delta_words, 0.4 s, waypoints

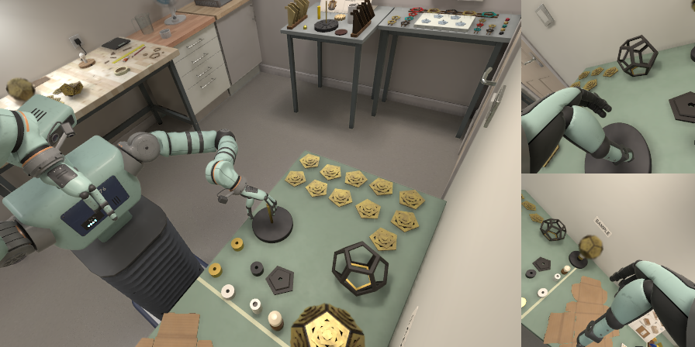R -406 427 353, 0 100 0, 80 0 -60, 61, tips 13 -11 103, 13 89 104, 5 37 62. L -122 790 549, 7 94 -33, -99 3 -10, 61, tips 13 -1 105, 18 -74 105, 3 -74 105. Base. Camera 927, -12 73 68, 99 16 0

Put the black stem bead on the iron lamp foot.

R right 0 open 1t500500500i501500500m500500500 L left 20 down 30 near 50 tipnear 3 ccw 3 tipleft 1 close 11t500490500i500506500m500503500 B500500500
